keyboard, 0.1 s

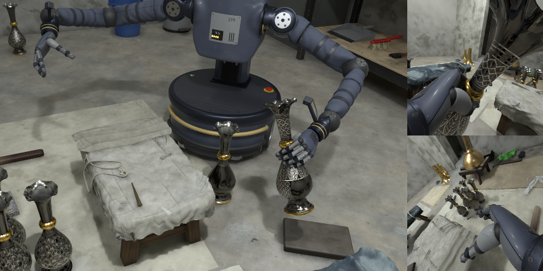R -497 566 1350, 69 54 -49, -68 24 -69, 96, tips 15 -12 123, 21 106 124, 4 106 125, -13 107 122, -28 104 102. L 280 695 1020, -81 57 -14, 10 37 92, 0, tips 12 -34 121, 18 -47 122, 4 -53 121, -12 -67 120, -28 -78 109. Camera 1056, 3 53 85, 100 -6 0

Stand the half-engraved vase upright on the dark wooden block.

L> d20 f11 s4 i2 q2 j2 x1
